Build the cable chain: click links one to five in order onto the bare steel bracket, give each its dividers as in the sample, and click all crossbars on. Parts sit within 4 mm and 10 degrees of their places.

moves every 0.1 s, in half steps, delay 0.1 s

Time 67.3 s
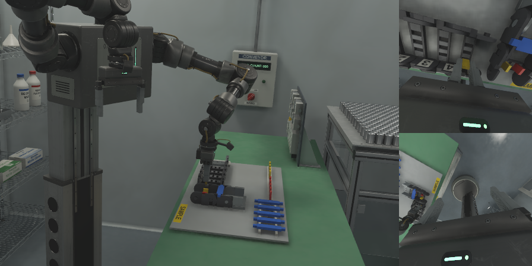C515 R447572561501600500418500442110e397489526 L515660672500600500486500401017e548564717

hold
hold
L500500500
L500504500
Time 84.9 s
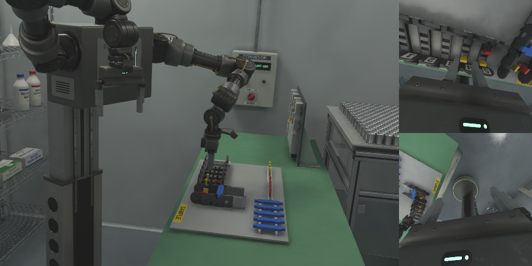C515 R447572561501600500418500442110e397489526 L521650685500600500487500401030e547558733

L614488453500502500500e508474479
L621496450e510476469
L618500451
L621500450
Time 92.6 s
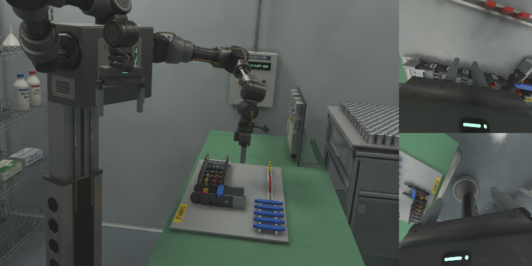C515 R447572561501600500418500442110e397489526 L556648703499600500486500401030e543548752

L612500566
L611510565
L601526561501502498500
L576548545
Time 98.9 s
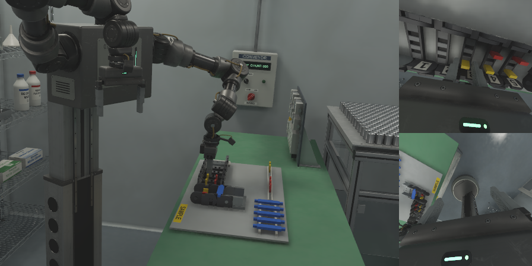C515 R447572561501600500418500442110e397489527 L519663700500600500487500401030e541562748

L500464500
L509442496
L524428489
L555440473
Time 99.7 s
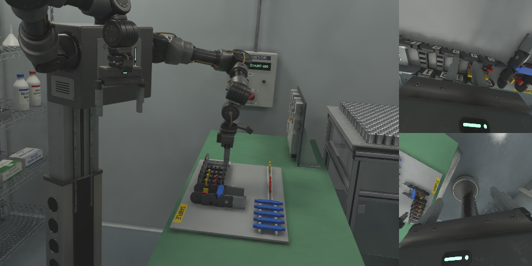C515 R447572561501600500418500442110e397489527 L539648691500600500486500401030e545552745

L615500445
L616498443
L615500445
L607514449
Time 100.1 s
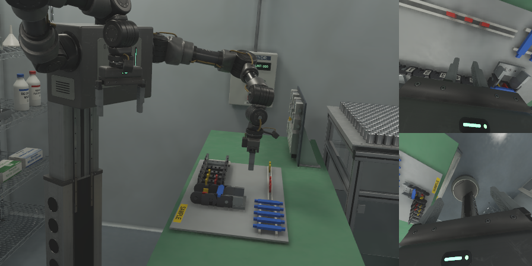C515 R447572561501600500418500442110e397489527 L562648679499600500486500401030e549551733

L598532453501502498500e507514405
L564554469
L530568486
L504566500499500497500
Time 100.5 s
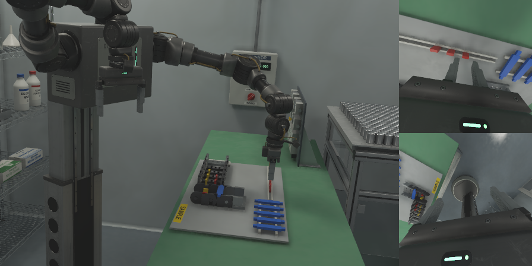C515 R448572560501600500418500442110e397489526 L579655670499600500485500401030e550554715

L498546503
L498524503
L500510500
hold
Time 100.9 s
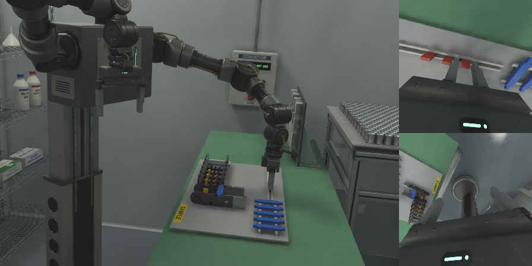C515 R447572561501600500418500442110e397489526 L579663671500600500486500401030e549560711

hold
L499500502500500500470
hold
hold
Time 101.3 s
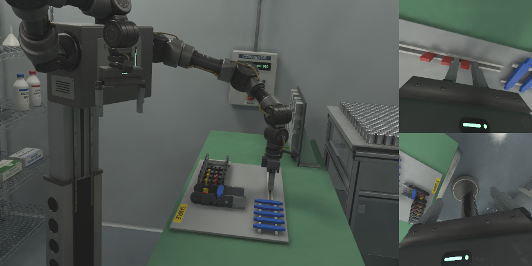C515 R447572561501600500418500442110e397489526 L579664671500600500485500401024e549560711

hold
L500498500
L500482500
L500462500
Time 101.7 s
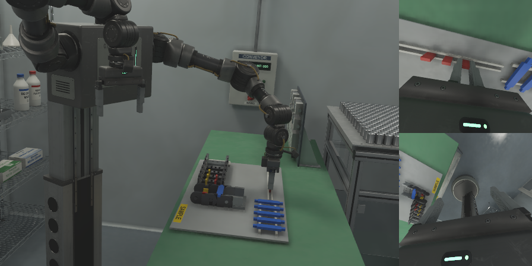C515 R447572561501600500418500442110e397489526 L579663671500600500485500401017e549560712

L500436500
L497418501
L472416515
L437432533
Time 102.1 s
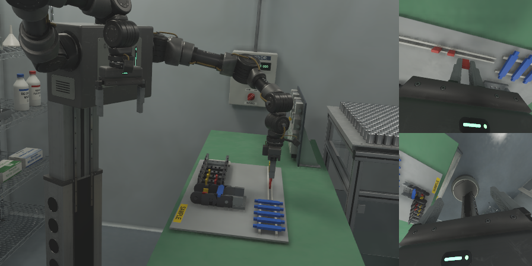C515 R447572561501600500418500442110e397489526 L579650671501600500486500401017e550553716

L407458550
L395484559e487486584
L388498562501498503500
L386500561
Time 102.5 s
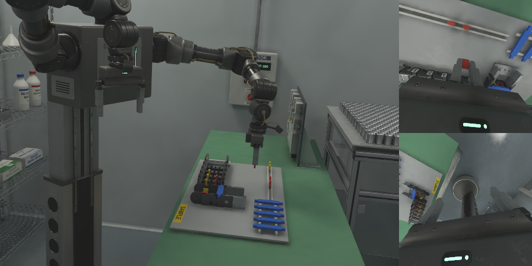C515 R447572561501600500418500442110e397489526 L561642681501600500485500401017e549547733

L384502562
L385506560
L395522555
L411542548
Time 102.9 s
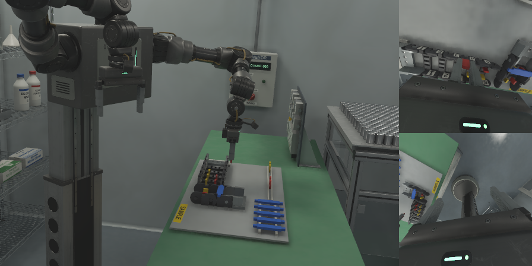C515 R447572561501600500418500442110e397489527 L538643693501600500486500401017e545548747

L442562532e489532514
L477572514500498500500
L496562502
L500544500
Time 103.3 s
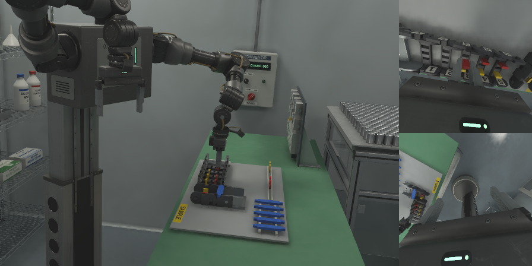C515 R447572561501600500418500442110e397489526 L528655699500600500487500401017e542555750

L501522498
L499510502
hold
hold
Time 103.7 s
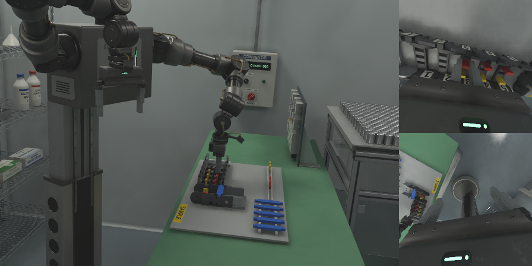C515 R447572561501600500418500442110e397489526 L528660699500600500487500401017e542558749

hold
hold
L501502498
L498504499
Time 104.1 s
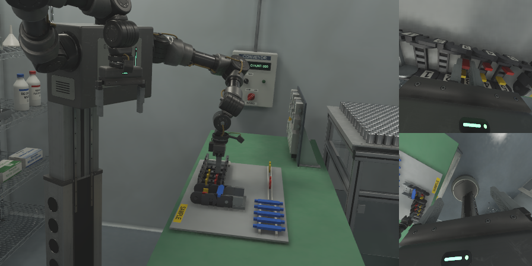C515 R447572561501600500418500442110e397489526 L528660699500600500487500401017e542558750

L498508499
L500510500
L500512500
L500512500
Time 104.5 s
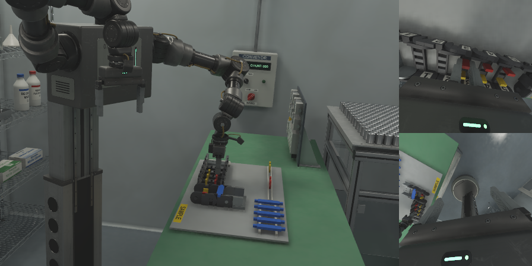C515 R447572561501600500418500442110e397489526 L528662699500600500487500401017e542559749

L500510500
hold
L500502500
hold
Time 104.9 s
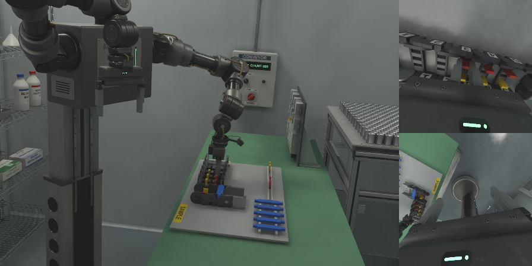C515 R447572561501600500418500442110e397489526 L528663699500600500487500401017e542560749

hold
L500500500
hold
hold
hold
L500500500500500500513
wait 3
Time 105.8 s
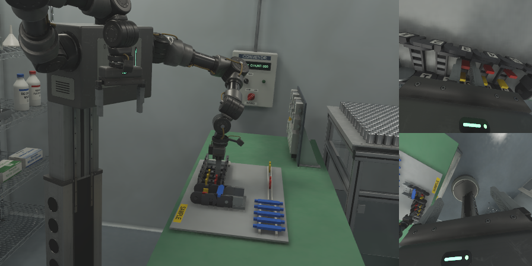C515 R447572561501600500418500442110e397489526 L528663699500600500487500401027e542560749

L500496500
L500480500
L502458501
L513436506
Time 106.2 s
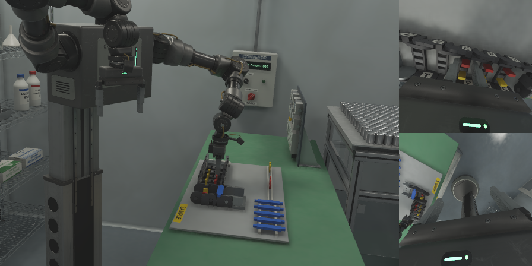C515 R447572561501600500418500442110e397489526 L528660699500600500487500401030e542559749

L528428515
L560446533
L591472550
L611490560
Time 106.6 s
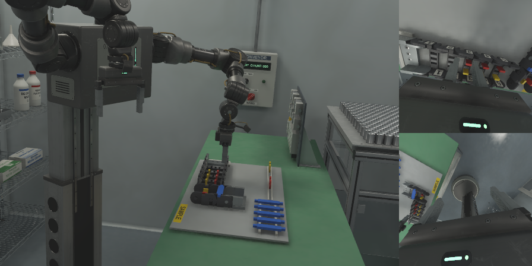C515 R447572561501600500418500442110e397489526 L537648703500600500487500401030e541551756

L617496562500502500500
L615500561e493484515
L613500561e502484501
L612500558e505496492
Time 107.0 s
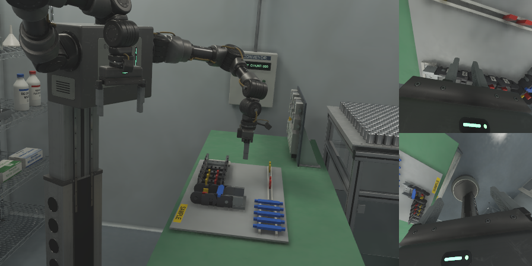C515 R447572561501600500418500442110e397489526 L561648716500600500486500401030e537547762

L614502559e514504478
L604518556500502500500
L594536549
L558558532
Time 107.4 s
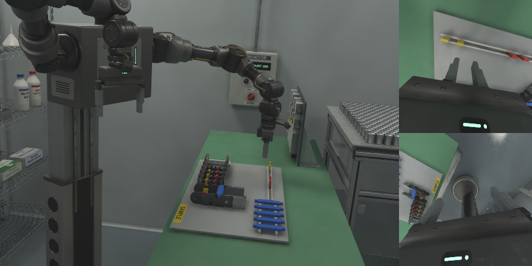C515 R447572561501600500418500442110e397489526 L583650727499600499485499401030e540548758

L525568513
L502560501
L498542499
L498522499
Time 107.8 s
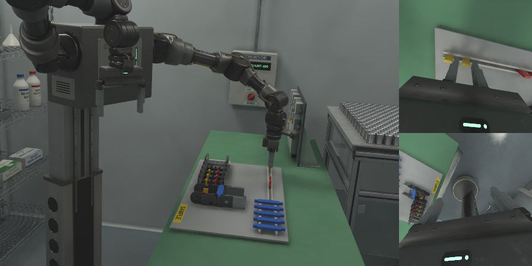C515 R448572561501600500418500442110e397489527 L588662730499600500485500401030e543555750

hold
hold
hold
L500500500501500498470
hold
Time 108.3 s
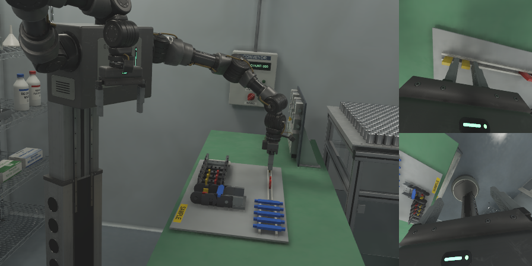C515 R447572561501600500418500442110e397489527 L588664730500600500485500401030e543557749

hold
hold
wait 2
L498488499
L498468499
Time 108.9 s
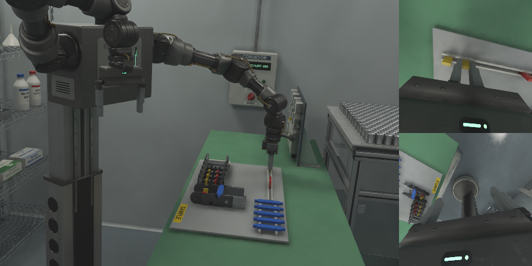C515 R447572561501600500418500442110e397489527 L588664730500600500485500401017e542557749

L500444500
L500424500
L479418496
L445424487
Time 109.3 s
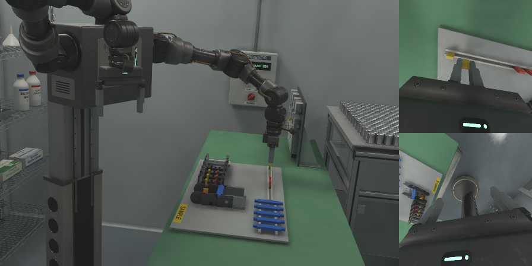C515 R447572561501600500418500442110e397489527 L588654730501600500485500401017e542551753

L412448478
L389474473
L382494471499498502500e473486542
L377500470e476492535
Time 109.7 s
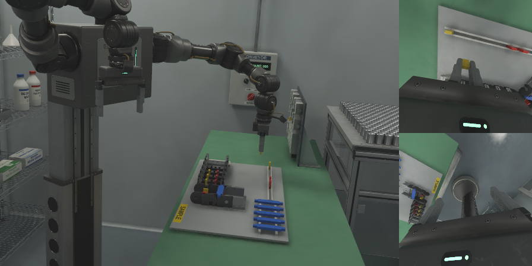C515 R447572561500600500418500442110e397489527 L573642726501600500485501401017e536545765

L376500467
L374502468
L376502467
L375504469
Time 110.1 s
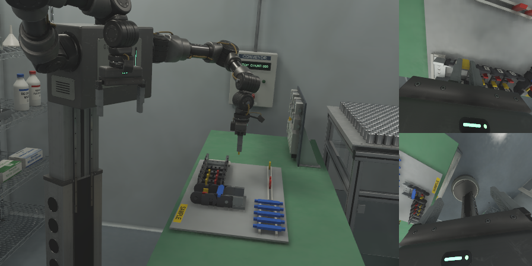C515 R447572561500600500418500442110e397489527 L548642720501600500486500401017e532544771

L385516473
L403538477501498503500
L431560483
L469570490
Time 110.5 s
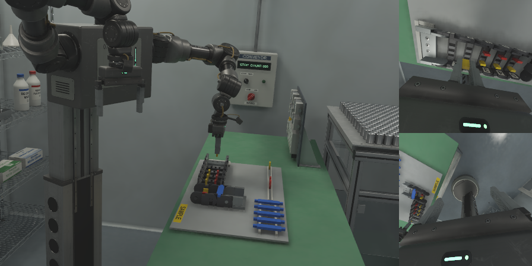C515 R447572561501600500418500442110e397489527 L525646715501600500487500401017e533548768

L492564497
L499548502
L499528502
L500512500
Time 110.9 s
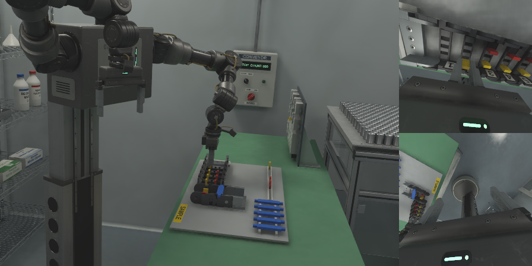C515 R448572561501600500418500442110e397489527 L521658714500600501487501401017e535556764

hold
hold
hold
hold
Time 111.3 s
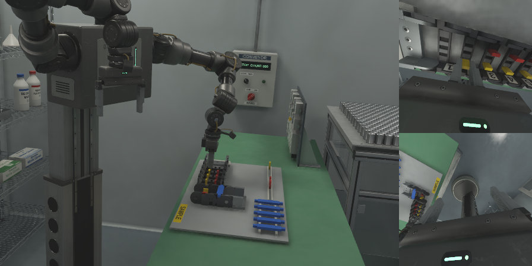C515 R447572561501600500418500442110e397489527 L521660714500600500487500401017e535556764

hold
hold
L500502500
L500506500e504496498
L500508500
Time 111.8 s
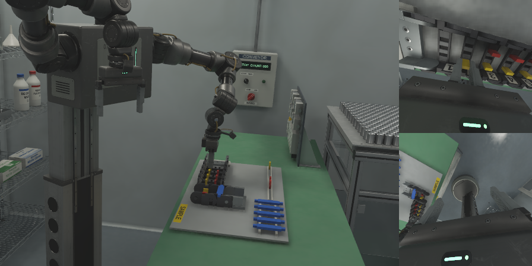C515 R447572561501600500418500442110e397489527 L521660714500600500487500401017e535556764

L500510500
L500512500
L500512500
L499510502
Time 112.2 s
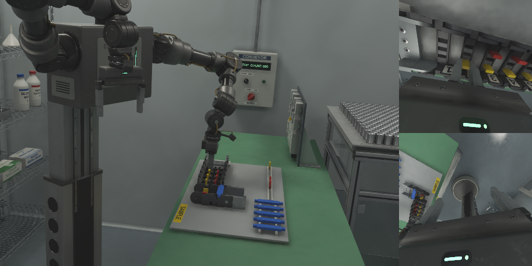C515 R447572561501600500418500442110e397489526 L521662714500600500487500401017e535557763

hold
hold
hold
L500500500
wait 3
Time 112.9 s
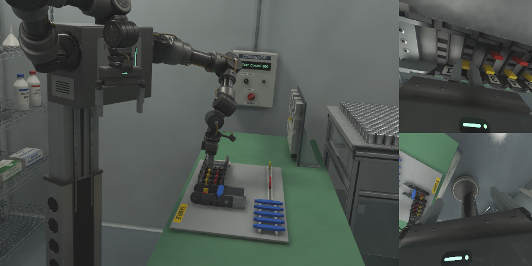C515 R447572561501600500418500442110e397489526 L521663714500600500487500401017e535557763

L500500500500500500513
hold
hold
hold
hold
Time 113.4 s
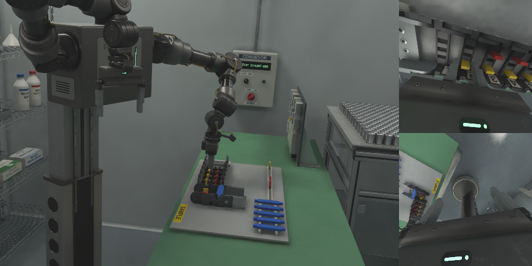C515 R447572561501600500418500442110e397489526 L521663714500600500487500401030e535557763

L500486500
L500464500
L508442495
L519428488
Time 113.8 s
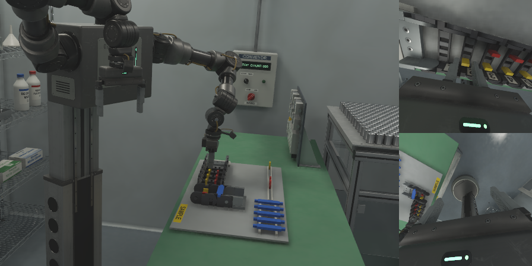C515 R447572561501600500418500442110e397489526 L521658714500600500487500401030e535556764

L551438471
L586464453500502500500
L609484439
L613496436e537494433
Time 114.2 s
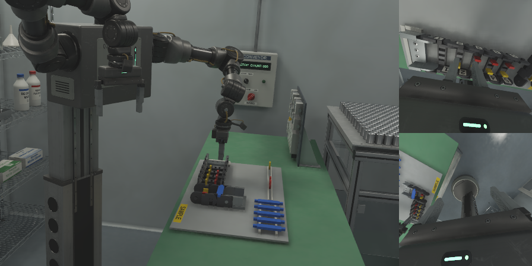C515 R447572561501600500418500442110e397489526 L534648707500600500486500401030e537550762

L616500436e538494425
L616500436e535496421
L613498436e531498420
L613498436
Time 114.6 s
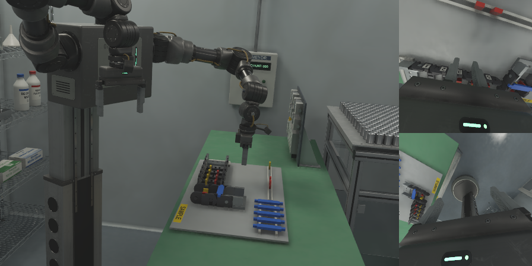C515 R447572561501600500418500442110e397489526 L557648694499600500486500401030e545549747

L608512440501502498500
L601530445
L571552462
L535568482
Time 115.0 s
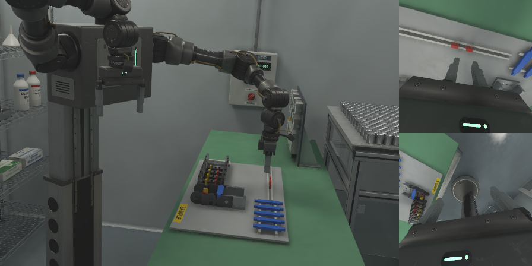C515 R447572561501600500418500442110e397489527 L579651681499600500485500401030e549551728

L508564498
L500550504
L498528503
L499512502
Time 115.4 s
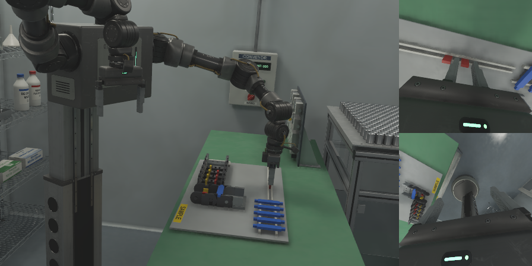C515 R447572561501600500418500442110e397489526 L581663680500600500485500401030e549559720

hold
hold
L499500502500500500470
hold
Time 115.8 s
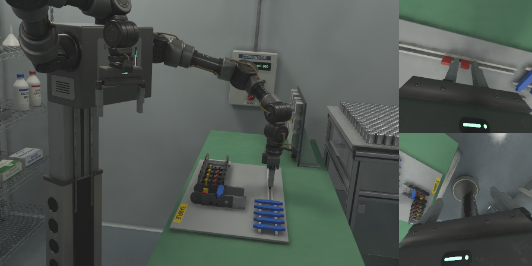C515 R447572561501600500418500442110e397489526 L581663680500600500485500401030e549560719

hold
hold
hold
L498486499
